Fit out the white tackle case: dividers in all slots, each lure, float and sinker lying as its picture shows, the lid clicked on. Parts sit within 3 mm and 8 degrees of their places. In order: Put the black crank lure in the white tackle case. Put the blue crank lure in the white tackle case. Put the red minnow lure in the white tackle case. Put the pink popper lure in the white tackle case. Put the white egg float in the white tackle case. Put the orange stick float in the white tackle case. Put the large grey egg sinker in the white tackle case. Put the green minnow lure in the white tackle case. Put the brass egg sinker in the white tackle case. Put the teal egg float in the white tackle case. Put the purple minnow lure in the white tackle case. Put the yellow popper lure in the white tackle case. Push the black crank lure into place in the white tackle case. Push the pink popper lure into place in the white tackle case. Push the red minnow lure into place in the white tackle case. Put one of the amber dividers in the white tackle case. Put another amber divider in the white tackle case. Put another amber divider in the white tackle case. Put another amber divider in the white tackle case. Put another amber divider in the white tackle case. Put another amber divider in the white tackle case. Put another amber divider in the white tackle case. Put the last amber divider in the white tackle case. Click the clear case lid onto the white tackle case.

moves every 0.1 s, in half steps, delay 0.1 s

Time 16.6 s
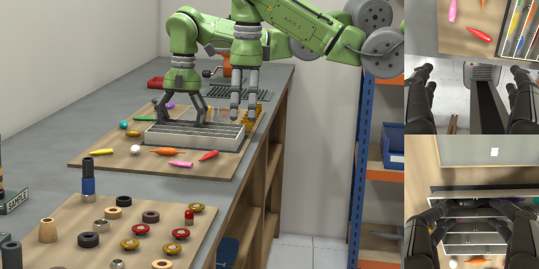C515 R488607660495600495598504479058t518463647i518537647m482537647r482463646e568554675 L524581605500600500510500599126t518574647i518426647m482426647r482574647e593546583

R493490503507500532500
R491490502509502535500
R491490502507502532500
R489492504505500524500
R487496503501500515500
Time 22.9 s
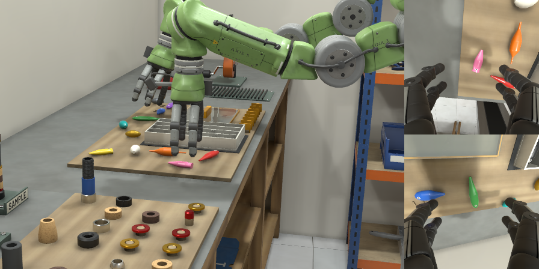C515 R466597700469594488482482403107t518438647i518562647m482561647r482438647e559555691 L494598591500600500510500599093t518555647i518446647m482446647r482554647e570551584

R506488540510500482500t500505500i500489500m500488500r500510500
R509506553512500474500t500505500i500489500m500488500r500510500
R509512555512500474500t500506500i500489500m500488500r500510500
R508510547511500478500t500507500i500489500m500490500r500510500
R507506536510500482500t500508500i500495500m500495500r500511500
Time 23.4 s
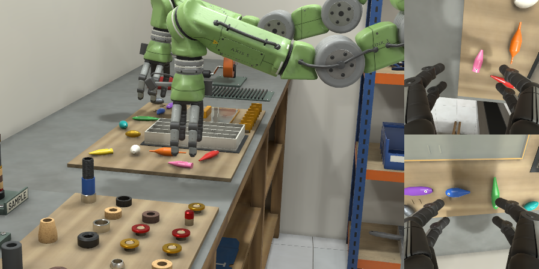C515 R467598713488599498479495402081t518448647i518545647m482543647r482453647e549546695 L494598591500600500510500599093t518555647i518446647m482446647r482554647e570551585

R505504524509500488500t500509500i500495500m500497500r500504500
R504500511t500509500m500498500r500504500
Rt500499500i500496500m500496500r500503500
Rt500499499i500494499m500495499r500506499
Rt500504499i500499500m500500499r500501499
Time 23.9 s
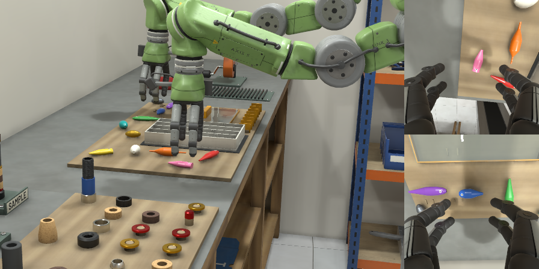C515 R468598716494600501479500402068t518455647i518538647m482538646r482461647e546544696 L494598591500600500510500599093t518555647i518446647m482446647r482554647e570551584

Rt500504500i500498500m500498500r500502500
Rt500501500i500502500m500502500r500498500
R502498498t500502500m500502501
Rt500502500
hold
R502498498
hold
R502498498
R502508498500502500500
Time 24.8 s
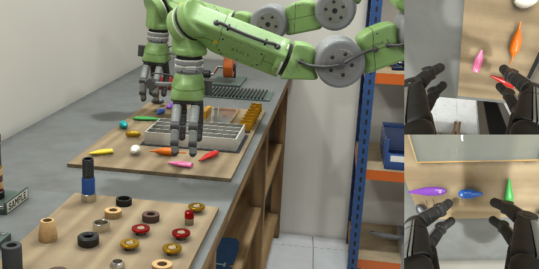C515 R468598716494600501479500402063t518461647i518539646m482540647r482461647e547544696 L494598591500600500510500599093t518555647i518446647m482446647r482554647e570551585

R504524501
R503536503500502500500
R502536500
R502530498
R502524498
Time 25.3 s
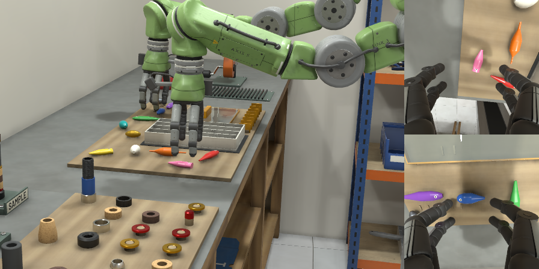C515 R468606716494600501478500403063t518461647i518539646m482540647r482461647e547547696 L494598591500600500510500599093t518555647i518446647m482446647r482554647e570551585

R502514500
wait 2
R502500498
hold
Ri500500501
Rt500503500i500497501m500497500r500503500
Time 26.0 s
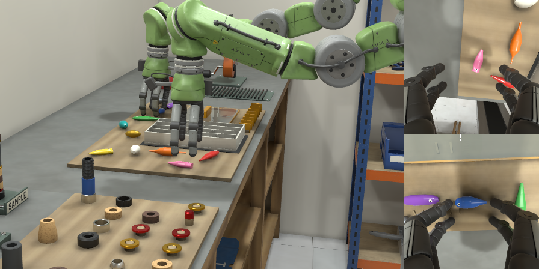C515 R468609716494600501478500403062t518461647i518539646m482540647r482461647e547548696 L494598591500600500510500599093t518555647i518446647m482446647r482554647e570551585

Rt500505500i500495500m500495500r500505500
Rt500505500i500495500m500495500r500505500
Rt500505500i500495500m500495500r500505500
Rt500501500i500499500m500499500r500501500
Rt500503499i500495499m500496499r500504499
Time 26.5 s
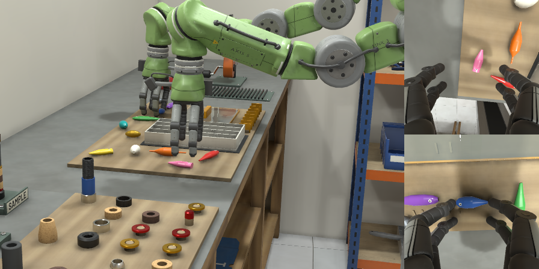C515 R468609716494600501478500403053t518467647i518536647m482534647r482466647e547548696 L494598591500600500510500599093t518555647i518446647m482446647r482554647e570551584

Rm500496499
Ri500495500r500503500
Rt500502500r500502500
hold
Rm500499500
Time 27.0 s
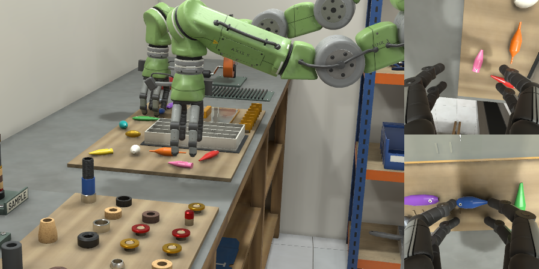C515 R468609716494600501478500403051t518468646i518535646m482530646r482470646e547548696 L494598591500600500510500599093t518555647i518446647m482446647r482554647e570551585

R502498500t500503500i500495500r500501500
R502488500
R502476500
R502456498i500496499
R506444493500496500500t500502499i500497499r500499500
R518450465500480500500m500501500e514486484 Le498502500
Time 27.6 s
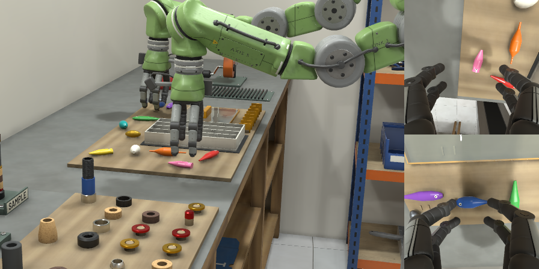C515 R469599715494600501481500402051t518468646i518535646m482530646r482470646e547546695 L494598591500600500510500599093t518555647i518446647m482446647r482554647e570551585

R533464431500462500500t500501500i500498500
R546482410500448498500t500503500i500496500m500499500
R553498397500440498500r500501500
R554504391498438500500
R554504391498438498500
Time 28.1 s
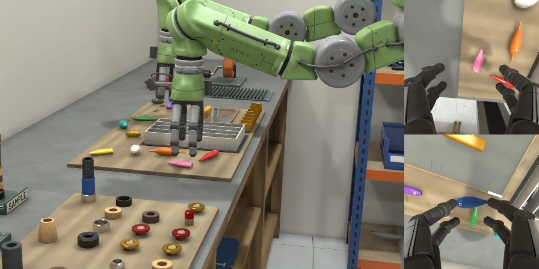C515 R481596692493600499526500403051t518468647i518535647m482529646r482470646e560549685 L494598591500600500510500599093t518555647i518446647m482446647r482554647e569551584

R552504392500436498500m500501500
R552504392498436500500t500501499i500497499r500499500
R554504391498436500500t500501500
R554502391498438498500i500498500
R554502393498438498500t500503500i500497500m500499500r500501500
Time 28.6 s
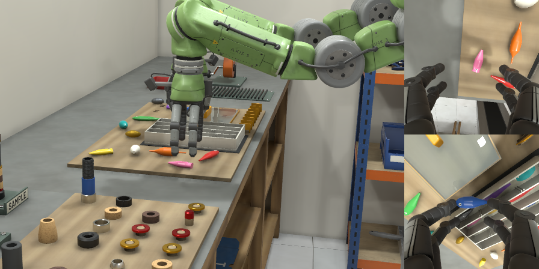C515 R495597663496600496576500435051t518467647i518535646m482530646r482470646e572552676 L494598591500600500510500599093t518555647i518446647m482446647r482554647e569551585

R550502398498440500500i500496500
R544504409498446500500i500495499
R539502424498456500500
R528500445498468500500i500497499m500501500r500499500
R520502463500478500500t500502500i500498500
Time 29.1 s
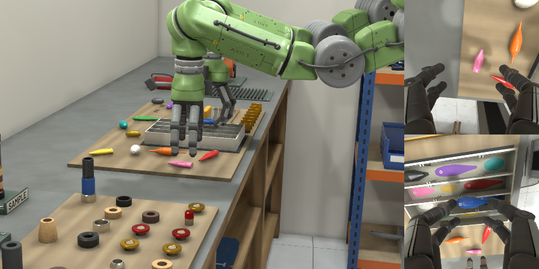C515 R507598639498600494597500477051t518468647i518535646m482529646r482471646e578552671 L494598591500600500510500599093t518555647i518446647m482446647r482554647e569551585

R512500482500488500500
R505500495
Rr500499501
Rm500501501
hold
Rt500501500
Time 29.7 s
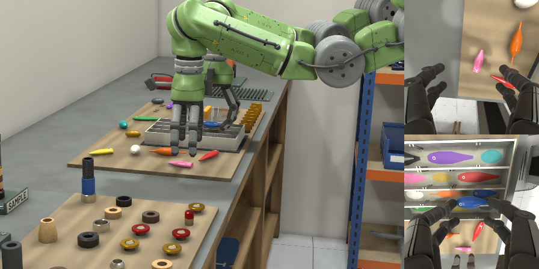C515 R508598638498600494598500480052t518467647i518535647m482531647r482469647e579552670 L494598591500600500510500599093t518555647i518446647m482446647r482554647e569551585

R502498502
hold
Ri500498500
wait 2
R502514500
R502530500500502500500
R502532500
R502526500
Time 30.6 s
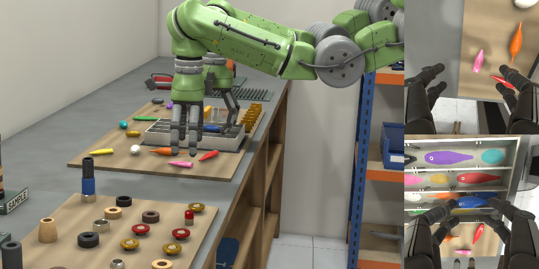C515 R508603638499600494598500479052t518467647i518535647m482531647r482469647e579554670 L494598591500600500510500599093t518555647i518446647m482446647r482554647e569551585

R502522500
R502516500
R502508500
hold
hold
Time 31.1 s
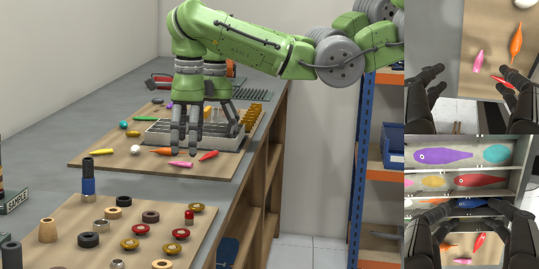C515 R508607638499600494598500479052t518467647i518535647m482531647r482469647e579556671 L494598591500600500510500599093t518555647i518446647m482446647r482554647e569551585

hold
Rt500501500i500499500
Rt500499500i500501500m500501500r500499500
Rt500498500i500502500m500502500r500498500
Rt500497500i500502500m500503500r500497500
Rt500497500i500503500m500505500r500495500
Rt500497500i500503500m500505500r500495500
Ri500501500
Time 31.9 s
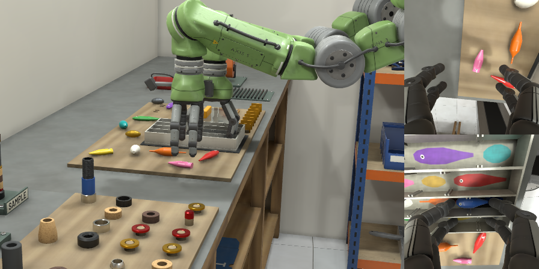C515 R508607638499600494598500479059t518464647i518538647m482536647r482465647e579556671 L494598591500600500510500599093t518555647i518446647m482446647r482554647e569551585

R504500501498500498500i500499500
R504498501498500491500
R506494501497498485500
R510490500495498476500
R511488498493500468500
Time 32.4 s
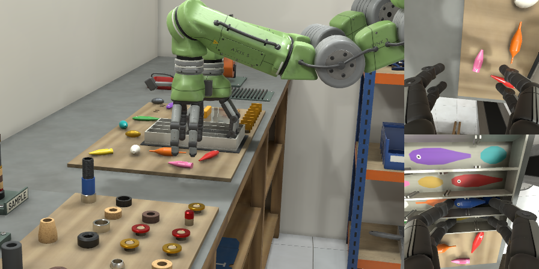C515 R510606638513599491597485480059t518463647i518538647m482537647r482463647e575553670 L494598591500600500510500599093t518555647i518446647m482446647r482554647e569551585

R511488498491500465500
R513488499493498468500
R516492499494498478500
R519494498497500487500
R521496496
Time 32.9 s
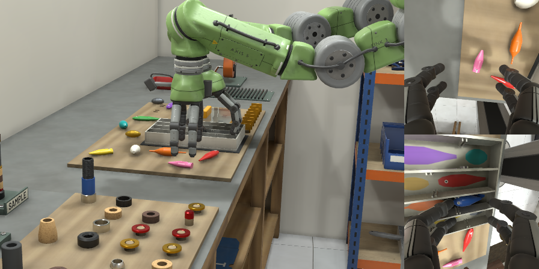C515 R513604637534593487592464482059t518463647i518538647m482537647r482463647e566546669 L494598591500600500510500599093t518555647i518446647m482446647r482554647e569551585

R519498496
R513500499
R504496501
R500482502
R498468502
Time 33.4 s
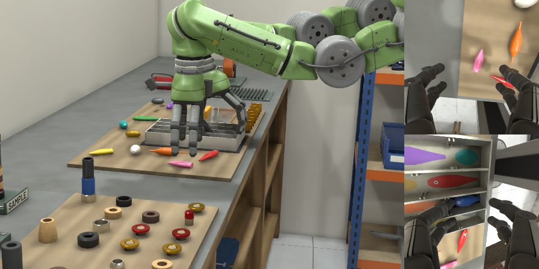C515 R515602637534593487592464482059t518463647i518538647m482537647r482463647e568546669 L494598591500600500510500599093t518555647i518446647m482446647r482554647e569551585

R500462502
R502462500
R502476500
hold
hold
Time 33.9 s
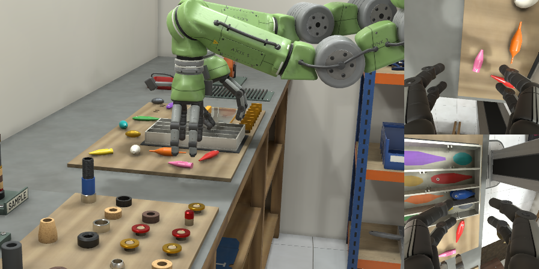C515 R515595637534593487592464482059t518463647i518538647m482537647r482463647e567541669 L494598591500600500510500599093t518555647i518446647m482446647r482554647e569551585

hold
R502500519502510502500t500503500i500497500m500497500r500503500e508488510 L512500511498508500500e498502500
R500500539503522505500t500506500i500495500m500495500r500505500 L524500523498516498500
R499500563504538509500i500495500m500495500r500505500 L536500541498526498500
R498502585506550511500t500503499i500495499m500496499r500504499 L546500551499534496500
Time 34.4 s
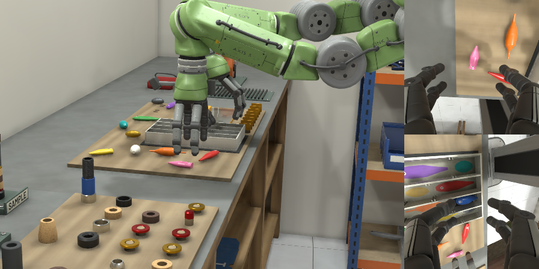C515 R514595644528594484588468466050t518467647i518534647m482533647r482467647e571541673 L498598596501600499522500598093t518555647i518446647m482446647r482554647e572552586

R498502606510562512500t500503499i500495499m500495499r500505499 L549500556499538494500
R493504617514572511500t500501500i500499500m500499500r500501500 L548500553499536494500
R484506623518576510500 L538500543499528496500
R477506624519576508500t500499500 L526500530498520498500
R477504624519576506500 L513500515
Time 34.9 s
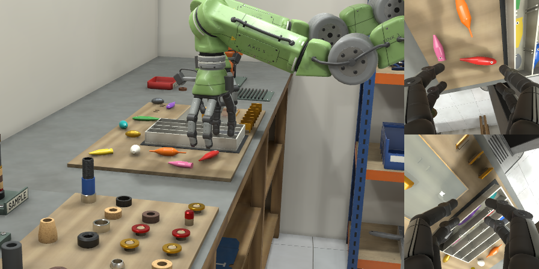C515 R509597680505599485544484412046t518469647i518531647m482531647r482469647e581550682 L509598609505600496550501587093t518555647i518446647m482446647r482554647e578550587

R482504623522574505500 L505502503500502498500
R495504609520566500500
R505502589516556499500
R509500565513542499500 L502498498
R507500542511528498500
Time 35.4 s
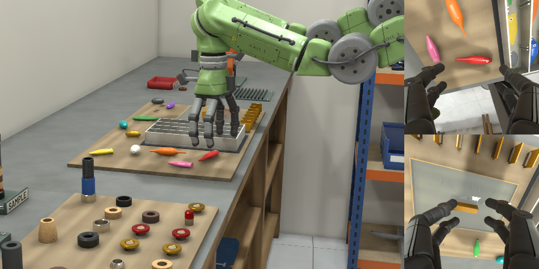C515 R507598703500600497496497400047t518469646i518531647m482531647r482469647e581553686 L510598609505600497550500587093t518555647i518446647m482446647r482554647e578550587

R506500522506514499500
hold
hold
R500500498500500500500
hold
L502500500
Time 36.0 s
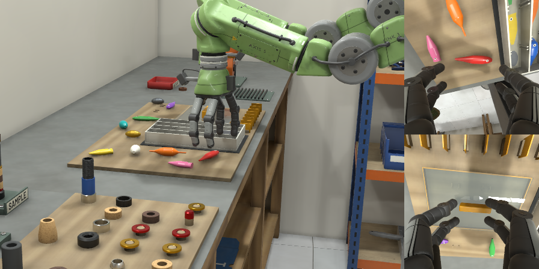C515 R508598706500600500490500401047t518469646i518531647m482531647r482469647e580553687 L509598609505600497550500587093t518555647i518446647m482446647r482554647e578550587

R502498498 L504510501
L504522501
L504532499
L502536498
L500530498
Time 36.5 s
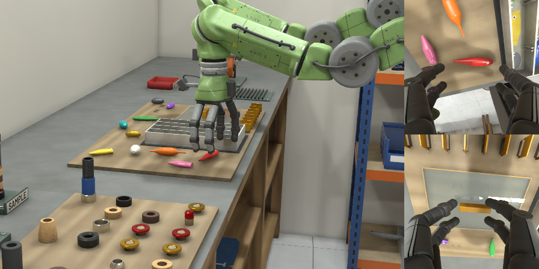C515 R508598706500600500490500401047t518469646i518531647m482531647r482469647e581553687 L510604609506600497550500587093t518555647i518446647m482446647r482554647e579553587

L500520500
L502514500
L502512498
L502506498
hold
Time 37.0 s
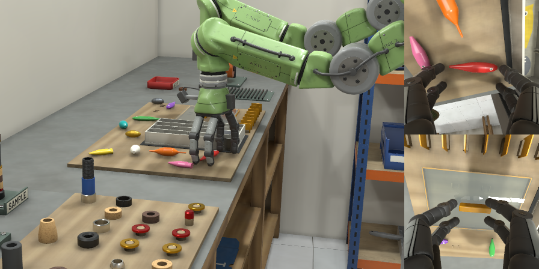C515 R508598706500600500490500401047t518469646i518531647m482531647r482469647e581553687 L510609609506600497550500587093t518555647i518446647m482446647r482554647e579555587

hold
Lt500493500i500504500m500504500r500496500
hold
hold
Lt500499500i500504500m500504500r500496500
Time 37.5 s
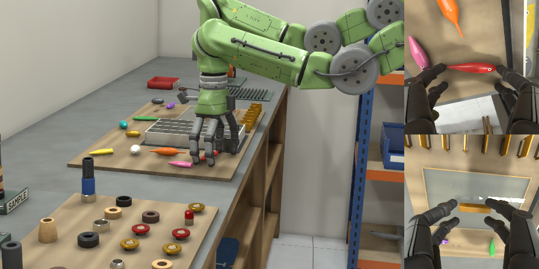C515 R508598706500600500490500401047t518469646i518531647m482531647r482469647e580553687 L510609609505600497550500587083t518548647i518449647m482450647r482550647e579555587

Li500504500
Lt500499500
Lt500501500i500502500
Lt500500499i500502500m500502500r500498500
Lt500498500i500504500m500503500r500497500
Li500504500m500504500r500496500
Lt500497500i500505500
hold
Lt500497500i500505500m500502500r500498500
L500494500
L502482500i500504500m500500499r500500499
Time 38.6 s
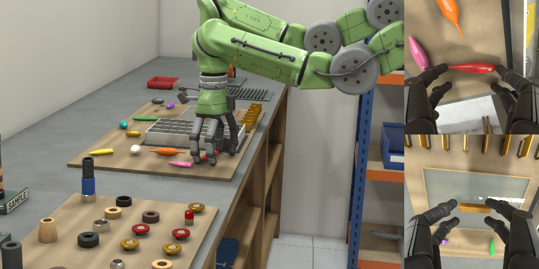C515 R508598706500600500490500401047t518469646i518531647m482531647r482469647e580553687 L510609609505600497550500587081t518549647i518452647m482457647r482543647e579555587

L502466500t500498500i500503500m500499500r500501500
L502452498
L502448511500486500500i500502500m500498500r500502500
L501456535500458500500
Re498502500 L500472555500436500500e482476517
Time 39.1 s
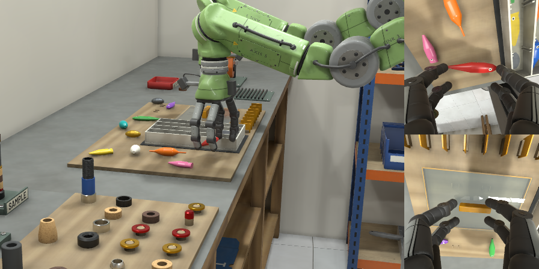C515 R508598706500600500490500401047t518469646i518531647m482531647r482469647e580553687 L510599611505600497542500591082t518549647i518452647m482455647r482545647e577551588

L502490568500422500500t500499500
L503500572502414500500
L503504574502412500500
L503502574502412500500
L503502572502412500500t500498500i500503500
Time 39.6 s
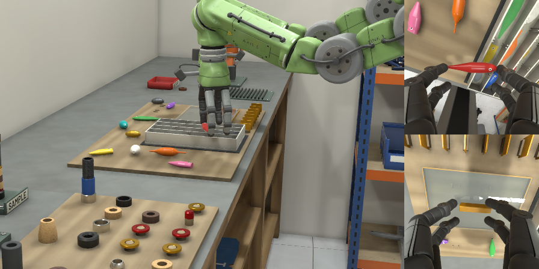C515 R508598706500600500490500401047t518469646i518531647m482531647r482469647e580553687 L510597633506600502460501592082t518549647i518452647m482455647r482545647e571553595

L503502572502412500500m500501500r500499500
L503502572502414500500
L502502566502420500500
L502502556502432500500
L503500544500446500500i500502500m500499500r500501500
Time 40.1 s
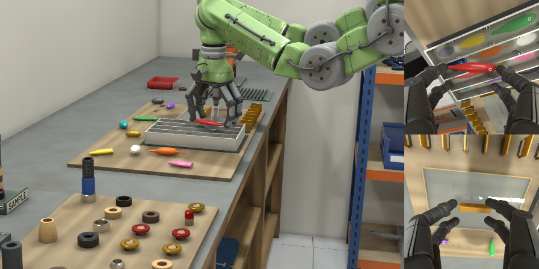C515 R508598706500600500490500401047t518469646i518531647m482531647r482469647e581553687 L509598650503600505410500544082t518549647i518452647m482455647r482545647e567557603

L502500529500460500500
L503500517502476500500
hold
hold
L500498498i500503500m500501500r500499500
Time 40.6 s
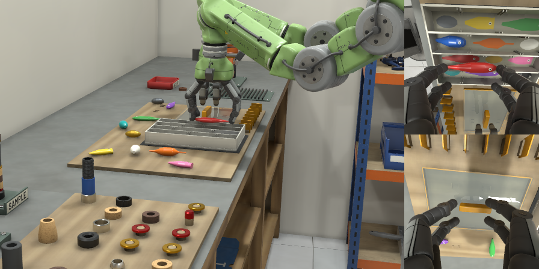C515 R508598706500600500490500401047t518469646i518531647m482531647r482469647e581553687 L509598656501600506402500520082t518549647i518452647m482455647r482545647e565558606

hold
Re496510501 L502508498e497514503
L502522498e502520498
L502530498
L502530498i500502500m500499500r500501500
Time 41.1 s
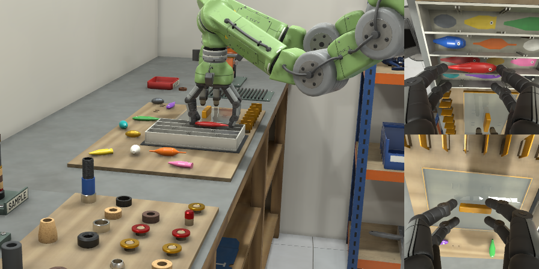C515 R508598706500600500490500401047t518469646i518531647m482531647r482469647e580555687 L509603656501600506402500520082t518549647i518452647m482455647r482545647e566561605

L502528498
L502520498
L502512498
hold
L500500498i500503500
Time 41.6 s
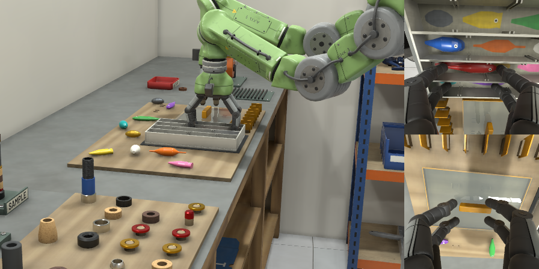C515 R508598706500600500490500401047t518469646i518531647m482531647r482469647e580555687 L509608656501600506402500520082t518549647i518452647m482455647r482545647e566563605

Lm500501500r500499500
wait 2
Li500502500
Lt500499500i500501500
Lt500501500i500499500m500499500r500501500
Lt500502500i500499500m500498500r500502500
Lt500502500i500498500m500497500r500503500
Lt500503500i500497500m500496500r500504500
Li500497500m500494500r500506500
Lt500501500
hold
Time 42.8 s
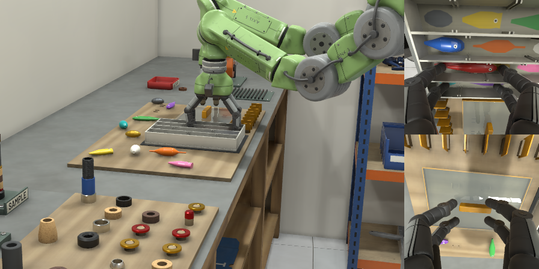C515 R508598706500600500490500401047t518469646i518531647m482531647r482469647e580555687 L509608656501600506402500520089t518552647i518448647m482448647r482552647e566563605

hold
hold
L500496498497500493500
L498492498495500485500
L494486499495500476500
L496486499494500470500
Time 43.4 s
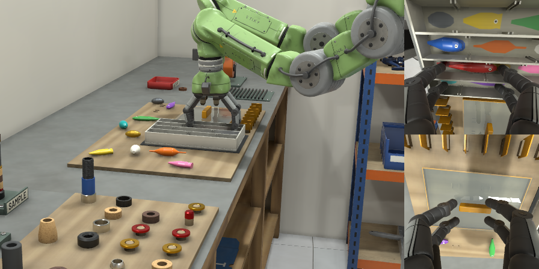C515 R508598706500600500490500401047t518469646i518531647m482531647r482469647e580555687 L509606656512599503403511520089t518552647i518448647m482448647r482552647e561559608

L500486498495502474500
L509490496497502485500
L515494495499500494500
Re498502500 L522498492e511494494
L522498492
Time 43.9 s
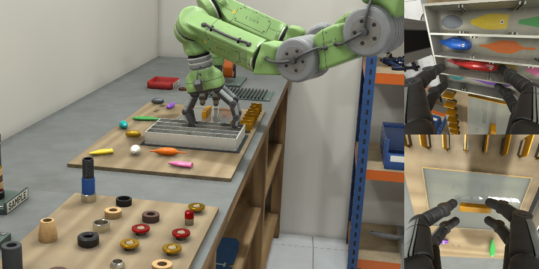C515 R508598706500600500490500401047t518469646i518531647m482531647r482469647e580555687 L512604655525597501405525520089t518552647i518448647m482448647r482552647e557554609

L522500492
L522500494
L519498496
hold
L505496497
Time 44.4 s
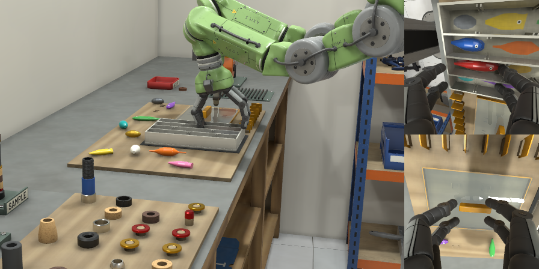C515 R508598706500600500490500401047t518469646i518531647m482531647r482469647e580555687 L516604654525597501405524520089t518552647i518448647m482448647r482552647e561555607

L500480498
L498466500
L498458500
L500460498
L502474498
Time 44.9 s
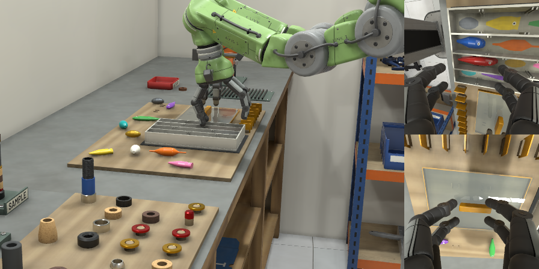C515 R508598706500600500490500401047t518469646i518531647m482531647r482469647e580555687 L516595655525597501405524520089t518552647i518448647m482448647r482552647e561549608

hold
hold
hold
L495500485500500502500t500492500i500506500m500505500r500495500
L488500469501502504500t500487500i500511500m500511500r500489500
L482500451501504506500t500494500i500506500m500506500r500494500
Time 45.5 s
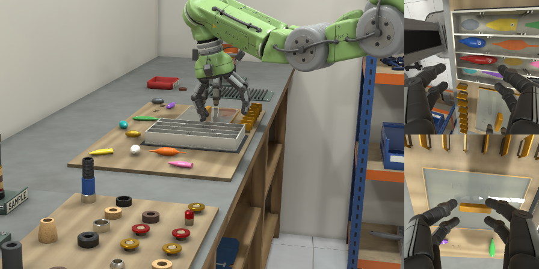C515 R508598706500600500490500401047t518469646i518531647m482531647r482469647e580555687 L515595653524597501405524520081t518548647i518451647m482451647r482549647e561548606

L475502435502504509500t500501500m500502500r500498500
L465504417502504509500t500506500i500502500m500502500r500498500
L459504405502506511500t500501500i500505500m500505500r500495500
L456506399503506513500t500496500
L457506397503506515500
